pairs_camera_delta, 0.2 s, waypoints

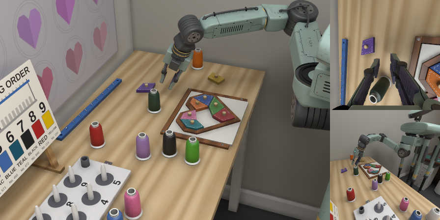R 10 -106 1454, -29 59 75, 91 42 2, 25. Base. Camera 829, -2 -82 -58

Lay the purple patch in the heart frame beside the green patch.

position x=-37 y=-14 z=+23 rotation rx=+9.4 ry=-8.9 rz=+1.9 | base forward=+0 left=+0 turn_left=+0.0
